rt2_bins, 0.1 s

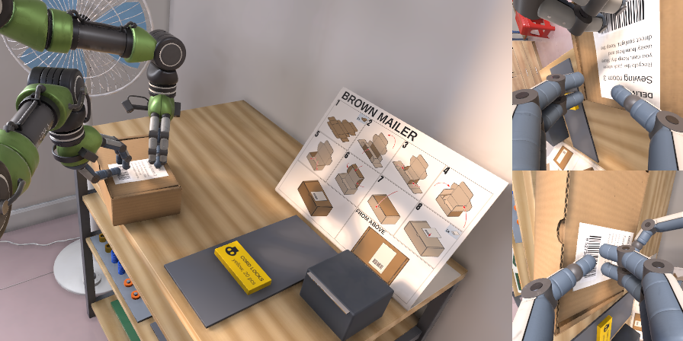R 441 -61 871, 72 -12 -69, 68 -12 73, 4, tips 0 -11 145, 12 10 146, -12 10 146. L 508 -112 883, -55 -46 -70, 53 45 -72, 29, tips 0 24 145, 12 -23 146, -12 -23 146. Base. Camera -99 -666 1433, 74 38 -56, 54 -83 15

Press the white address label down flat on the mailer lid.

0 129 127 128 128 128 128 200 128 128 128 128 128 128 128 128 128 128 128 128 128 128 128 168 128 128 128 128 128 128 128 128 128 128 128 128
